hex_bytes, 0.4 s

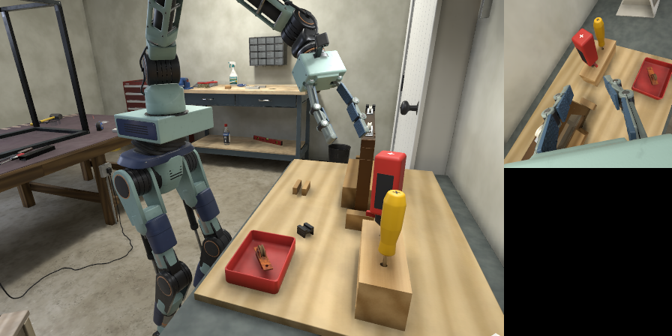R 188 146 609, 27 73 -63, -94 6 -34, 65. Camera 398, -1 35 94, 100 3 0

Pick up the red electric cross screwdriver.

8A991DAD9A398F5557885
